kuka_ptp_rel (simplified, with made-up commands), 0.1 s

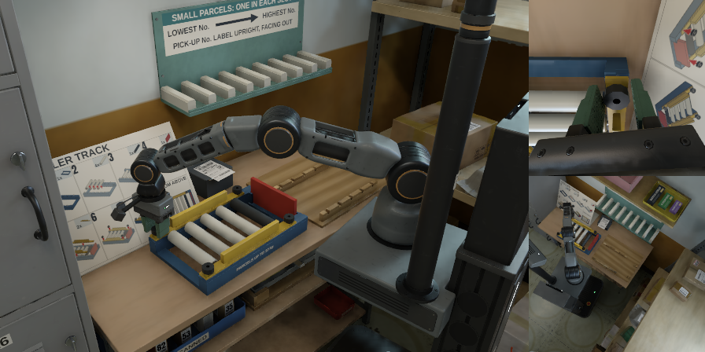R joints -33 67 48 0 65 -62, 581 340 78, 0 0 -100, 100 9 0, 36. Torso joints 484. Base. Camera -284 970 852, 54 -67 -51, -78 -63 1

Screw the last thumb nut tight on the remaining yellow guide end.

PTP_REL {A1 0.01, A2 0.03, A3 -0.05, A4 -0.01, A5 0.01, A6 -4.95}
GRIP(28.7)
